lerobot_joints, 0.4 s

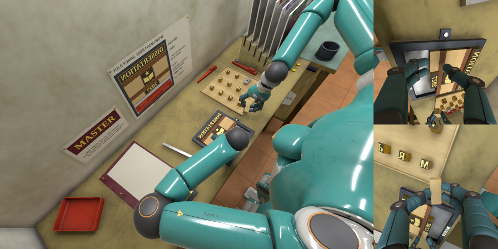R joints 108 68 -109 138 68 -61 -102, 357 -176 72, 22 2 -98, -92 -34 -21, 15, tips 0 -16 144, 12 16 146, -12 16 146. L joints 80 51 -80 136 -125 77 103, 342 57 49, 27 -20 -94, 96 -1 28, 27, tips 0 23 145, 12 -22 146, -12 -22 146. Torso joints 470. Base. Camera 214 351 740, 39 -35 -85, -76 -64 -8
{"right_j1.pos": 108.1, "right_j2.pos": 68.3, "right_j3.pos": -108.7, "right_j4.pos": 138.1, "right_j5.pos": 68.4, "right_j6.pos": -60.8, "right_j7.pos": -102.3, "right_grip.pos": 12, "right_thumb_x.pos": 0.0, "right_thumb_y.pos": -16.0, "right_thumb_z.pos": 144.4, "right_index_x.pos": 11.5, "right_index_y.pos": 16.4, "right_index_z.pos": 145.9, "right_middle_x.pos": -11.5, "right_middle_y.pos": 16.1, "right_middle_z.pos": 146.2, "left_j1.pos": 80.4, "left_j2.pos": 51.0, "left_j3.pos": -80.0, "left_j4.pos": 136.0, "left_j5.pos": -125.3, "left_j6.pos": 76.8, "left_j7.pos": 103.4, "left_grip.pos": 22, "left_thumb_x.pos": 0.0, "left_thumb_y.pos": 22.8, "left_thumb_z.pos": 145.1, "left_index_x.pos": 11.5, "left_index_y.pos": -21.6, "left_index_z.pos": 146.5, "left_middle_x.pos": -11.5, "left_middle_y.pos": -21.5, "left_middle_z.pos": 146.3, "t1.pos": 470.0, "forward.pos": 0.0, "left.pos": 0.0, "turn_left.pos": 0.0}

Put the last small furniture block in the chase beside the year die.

{"right_j1.pos": 106.9, "right_j2.pos": 53.3, "right_j3.pos": -103.7, "right_j4.pos": 135.5, "right_j5.pos": 67.4, "right_j6.pos": -66.5, "right_j7.pos": -76.1, "right_grip.pos": 0, "right_thumb_x.pos": 0.0, "right_thumb_y.pos": 11.9, "right_thumb_z.pos": 129.6, "right_index_x.pos": 11.5, "right_index_y.pos": -5.6, "right_index_z.pos": 136.0, "right_middle_x.pos": -11.5, "right_middle_y.pos": -6.9, "right_middle_z.pos": 136.2, "left_j1.pos": 83.6, "left_j2.pos": 53.9, "left_j3.pos": -79.7, "left_j4.pos": 135.8, "left_j5.pos": -121.3, "left_j6.pos": 75.8, "left_j7.pos": 94.6, "left_grip.pos": 22, "left_thumb_x.pos": 0.0, "left_thumb_y.pos": 22.3, "left_thumb_z.pos": 145.2, "left_index_x.pos": 11.5, "left_index_y.pos": -21.6, "left_index_z.pos": 146.4, "left_middle_x.pos": -11.5, "left_middle_y.pos": -21.6, "left_middle_z.pos": 146.2, "t1.pos": 470.8, "forward.pos": 0.0, "left.pos": -0.1, "turn_left.pos": 0.0}
